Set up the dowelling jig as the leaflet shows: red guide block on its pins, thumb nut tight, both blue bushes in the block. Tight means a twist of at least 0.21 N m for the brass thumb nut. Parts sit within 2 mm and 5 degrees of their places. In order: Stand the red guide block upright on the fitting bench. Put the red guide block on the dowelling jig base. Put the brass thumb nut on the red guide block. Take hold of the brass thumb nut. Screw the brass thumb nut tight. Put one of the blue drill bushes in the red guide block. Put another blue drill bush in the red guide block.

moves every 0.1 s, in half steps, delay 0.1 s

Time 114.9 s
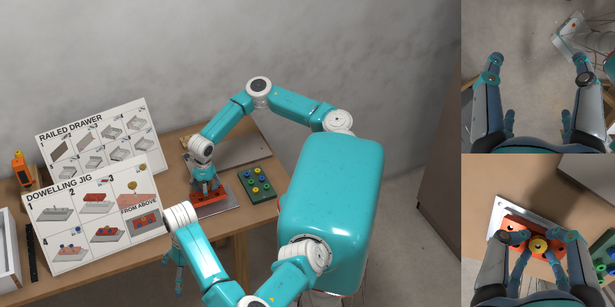C545 R460875581500600500599500515036t500475623i525500623m500525624r476500623e512804629 L460805448501600500532500595126t500573623i573500623m500427623r427500623e497766389

R502498500500432500500
R502496500500476500500
hold
hold
R500498498500504502500t500504500i496500500m500495499r504500500
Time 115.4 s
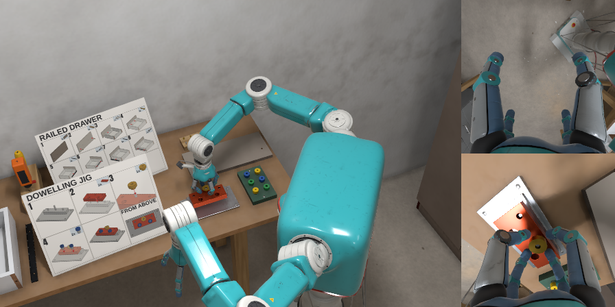C545 R460875581500600500584500554036t500475623i525500623m500525624r476500623e512804629 L460805448501600500532500595126t500573623i573500623m500427623r427500623e497766389

R500498498500506502500t500505500m500494499r505500500
R502498500500514500500t500505500i496500500m500494500
R502496500500526500500t500505500i495500500m500495500r505500500
R502496500500546500500t500505500m500495500r505500500
R502498498500566500500t500501500i495500500m500499500r505500500
